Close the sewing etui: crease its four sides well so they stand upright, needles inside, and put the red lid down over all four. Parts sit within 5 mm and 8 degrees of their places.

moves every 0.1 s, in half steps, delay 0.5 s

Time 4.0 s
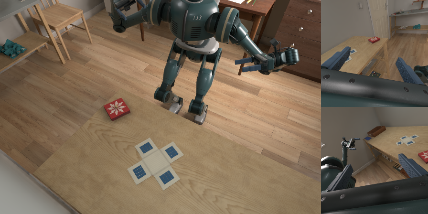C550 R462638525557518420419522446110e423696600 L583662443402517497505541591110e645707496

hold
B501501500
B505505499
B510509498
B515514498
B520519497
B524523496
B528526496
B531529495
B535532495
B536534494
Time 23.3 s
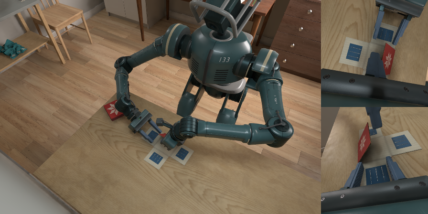C550 R489718387570548447440499420055e442696490 L496706371458587526554500584000e593661355

L489548483496500504500
L499540496496500504500
L500530500
hold
L500506500
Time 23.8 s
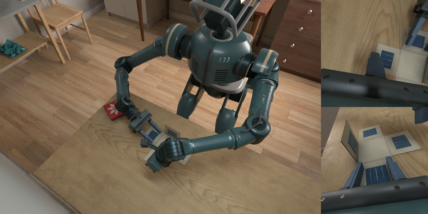C550 R489718387570548447440499420055e442696490 L483710353457587525554502584000e577665361

hold
hold
L507504513
L512504524500504500500
L509500522
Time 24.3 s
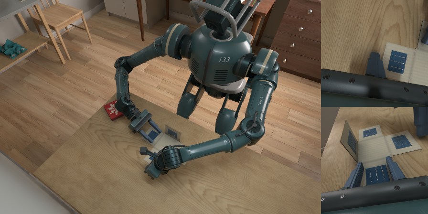C550 R489718387570548447440499420055e442696490 L481720349455586523554505584000e576669362

L502494511
L500484508503500497500
L501474510504500496500
L502468514506502497500
L505464517506502497500
L509462522506500497500e509476495
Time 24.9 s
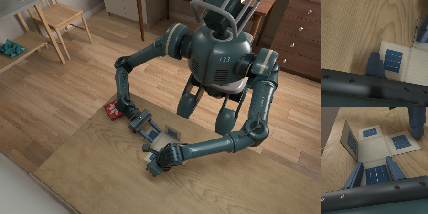C550 R489718387570548447440499420055e442696490 L483720352455586523555506583000e579669360

L515462527507500496500e516476493
L517468533e520482492
L520476536e523484490
L521484538e529488490
L523492539
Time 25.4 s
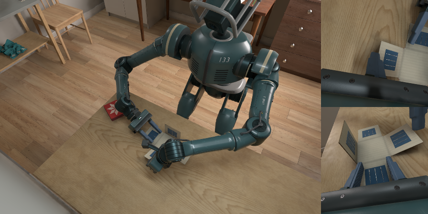C550 R489718387570548447440500420055e442696490 L484713353457587524555504583000e580666360

L523494536
L526504536
L526518533
L524530532
L520538530
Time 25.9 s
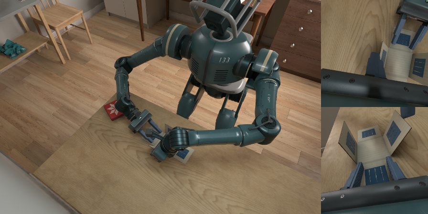C550 R489718387570548447440500420055e442696490 L489705361458587527555501584000e586661357

L516540526
L513538520
L509534513
L507534507
L503532503
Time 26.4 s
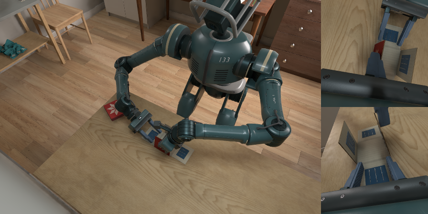C550 R489718387570548447440500420055e442696490 L495706370458587526555501584000e593661356

L500520500
L499508499
hold
hold
hold
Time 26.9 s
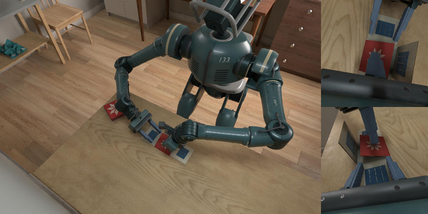C550 R489718387570548447440499420055e442696490 L499716376458587527555501584000e596666355

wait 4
L499502499
L500480500
L503456500500498500500
L509450495501488499500
L516460488502474496500
L519476482502466493500
L521488481502466493500
L519494479502466493500
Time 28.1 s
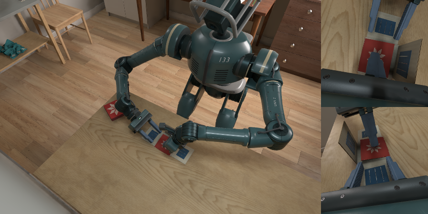C550 R489718387570548447440500420055e442696490 L499717376459587527555500584000e596666355

L521496481502464493500
L521496481500464492500e514472501
L522496480500464492500
L521496481502466493500
L521498481502466493500
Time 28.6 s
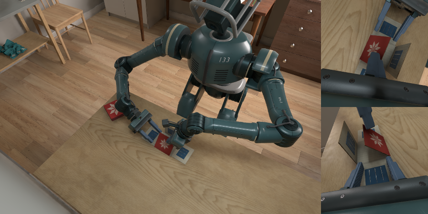C550 R489718387570548447440500420055e442696490 L503708373457588518534498594000e602659354

L522504482502464493500
L523506481502464493500
L523510481502464493500
L522514480502464493500
L522514480500464492500
